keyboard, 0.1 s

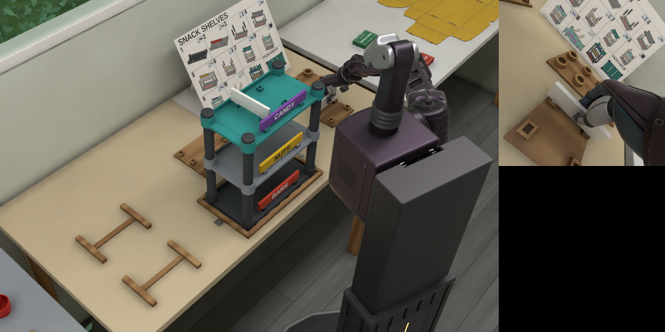R 269 1360 1657, 0 100 -1, -80 0 60, 4, tips 13 32 105, 17 48 106, 3 48 105, -11 46 103, -24 45 92. Base. Camera 1405, 0 71 70, 100 -1 0

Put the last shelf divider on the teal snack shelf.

> r4 x4 index 1 -1 0
